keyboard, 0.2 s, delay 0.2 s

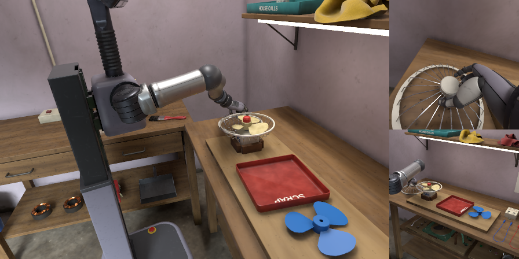R 177 529 1217, 11 87 48, 97 0 -24, 41, tips 13 5 104, 12 81 105, 5 36 57, -9 35 51. Camera 588, -4 44 90, 100 9 0

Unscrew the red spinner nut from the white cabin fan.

> a1 r37 k2 e7 j2 x3 middle 0 1 1 ring 0 0 1
